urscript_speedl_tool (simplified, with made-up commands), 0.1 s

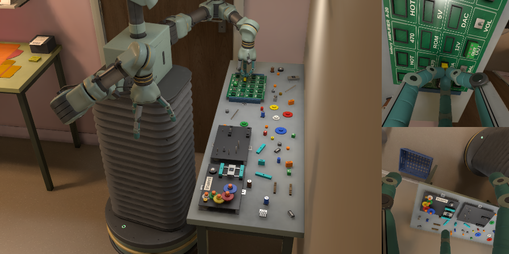R -176 843 1203, 0 100 0, 38 0 93, 142, tips 0 -82 147, 71 41 147, -71 41 147. L 222 1101 1947, -6 100 1, -86 -5 -50, 2, tips 0 9 147, 8 -5 147, -8 -5 147. Base. Camera 1164, -3 59 81, 100 4 0

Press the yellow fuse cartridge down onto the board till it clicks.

right: speedl(in_tool([0.000, 0.000, 0.000, 0.00, 0.00, 0.00]), a=5)
right: rq_move(0)
right: set_thumb([0.000, 0.000, 0.000])
right: set_index([0.000, 0.000, 0.000])
right: set_middle([0.000, 0.000, 0.000])
left: speedl(in_tool([0.001, -0.002, 0.020, 0.04, 0.05, -0.01]), a=5)
left: rq_move(255)
left: set_thumb([0.000, 0.000, 0.000])
left: set_index([0.000, 0.000, 0.000])
left: set_middle([0.000, 0.000, 0.000])
set_base([0.000, 0.000, 0.00])
